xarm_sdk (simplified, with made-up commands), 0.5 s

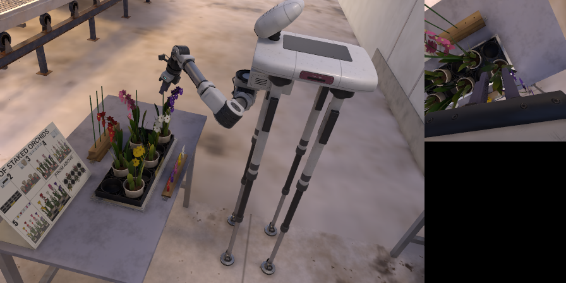R 626 114 329, 34 -9 -94, -26 -97 0, 26. Base. Camera 231 1442 1107, 7 -79 -61, -97 -19 13
arm.set_servo_cartesian([626.3, 114.0, 329.4, -179.9, -20.4, -15.0])
arm.set_gripper_position(201)
base.move(0.0, 0.0, 0.0)

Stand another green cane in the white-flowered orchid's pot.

arm.set_servo_cartesian([621.2, 118.0, 387.0, -179.9, -20.5, -14.0])
